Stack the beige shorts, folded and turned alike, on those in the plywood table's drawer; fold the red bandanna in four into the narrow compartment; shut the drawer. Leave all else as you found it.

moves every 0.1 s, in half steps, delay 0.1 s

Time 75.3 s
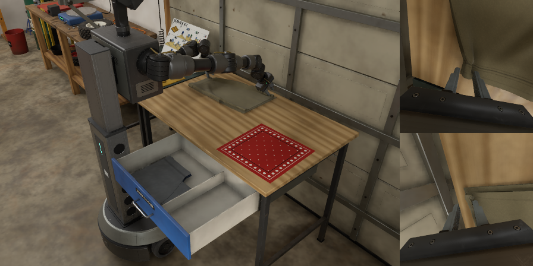C535 R597760734546581536438559448034e525683666 L508761797517597514425522437034e432718759

R505482503503500495500 L508482504502500496500
R502486503 L505484503502500496500
R503486500503500498500 L504484505503500498500
R500490500 L501488502
R500492500 L500492500502500499500
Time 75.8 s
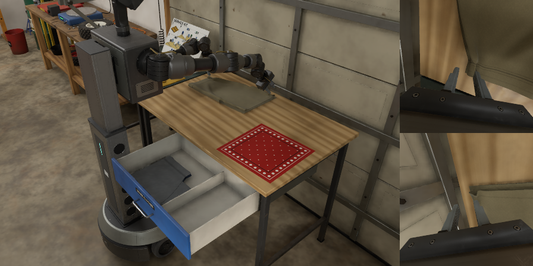C535 R598757734548579538440561449034e528681662 L509757798519597516426525438034e432718760

L502496499
hold
R500500500
hold
hold
R494498502496494498500 L502496493500494497500
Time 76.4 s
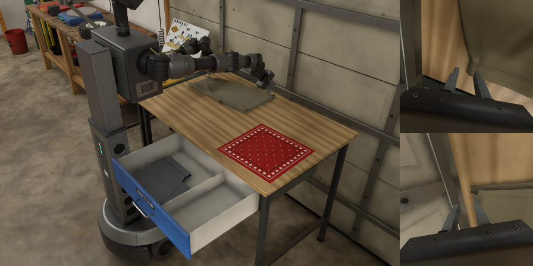C535 R598757734548579538440561449034e528681662 L509757798520597516426525438034e432718759

R488494504493488495503 L503492485499488493504
R479490509487480493500 L509490473499478488500
R473486511485474491503 L511488466498472484507
R468486515483470491500 L513488459498468481500
R467488513483470491503 L512488457498468481500
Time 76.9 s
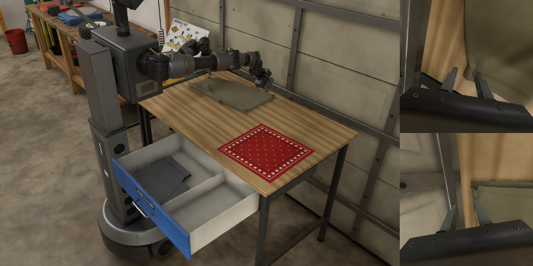C535 R593755736546580538453559434039e529677661 L511755792526595519441531426041e431723754

R467490516480470490500 L514490456498468481500
R467492516480470490500 L514490456498468481505
R467492516483470491500 L512492457499468483500
R468492515483470491504 L511492456499468483503
R468494515483470491500 L513494454498468481500
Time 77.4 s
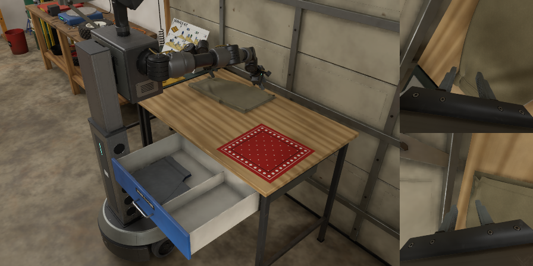C535 R585753740544582537476550417046e528672663 L515752781534590526468537413049e427730749

R468494518483470491500 L513496452496468482500
R465496517483470491500 L510498451495468484500
R465498517480470490505 L509498447493468485505
R465498517480470490500 L509500444490468485500
R466498519483470491503 L510500441489468486500
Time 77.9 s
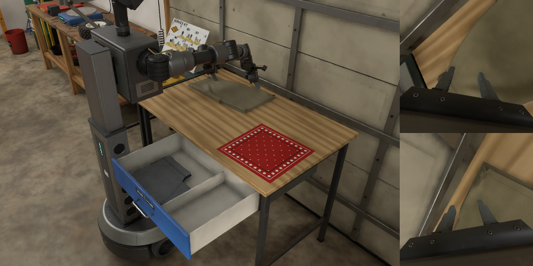C535 R577752744541584534504535407054e525668668 L517752768539586532501535406054e425733747

R466500519484470492500e488496517 L507502438486470488500
R465502520482470494500e484504518 L509500434486470488505
R463502521482468494500 L508502430484468487500
R463502524482468494505 L508502433486468486500
R460504524482468494500 L505506432484468487500
